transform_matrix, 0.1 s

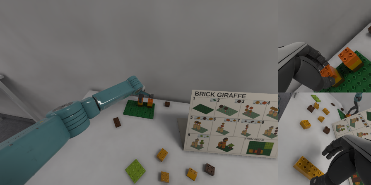R 176 -488 69, 0 0 -100, 62 78 0, 62, tips 15 8 125, 21 85 126, 4 85 125. L 655 9 64, 1 0 -100, -99 17 -1, 25, tips 15 -26 124, 21 -66 125, 4 -67 125. Base. Head 2 42. Camera 150 3 573, 74 3 -67, 4 -100 0
right matrix: -0.781 0.625 0.002 0.176 0.625 0.781 0.001 -0.488 -0.001 0.002 -1.000 0.069; gripper: 0.062; thumb: 0.015 0.008 0.125; index: 0.021 0.085 0.126; middle: 0.004 0.085 0.125
left matrix: -0.169 -0.986 0.014 0.655 -0.986 0.169 0.001 0.009 -0.003 -0.013 -1.000 0.064; gripper: 0.025; thumb: 0.015 -0.026 0.124; index: 0.021 -0.066 0.125; middle: 0.004 -0.067 0.125
base: 0.000 0.000 0.000
head: 0.036 0.731

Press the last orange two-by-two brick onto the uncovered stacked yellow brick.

right matrix: -0.781 0.625 0.001 0.176 0.625 0.781 0.001 -0.489 -0.001 0.002 -1.000 0.036; gripper: 0.049; thumb: 0.015 0.017 0.125; index: 0.021 0.078 0.126; middle: 0.004 0.077 0.125
left matrix: -0.165 -0.986 0.003 0.655 -0.986 0.165 0.006 0.009 -0.006 -0.002 -1.000 0.064; gripper: 0.011; thumb: 0.016 -0.035 0.122; index: 0.021 -0.060 0.124; middle: 0.004 -0.063 0.124
head: 0.037 0.731
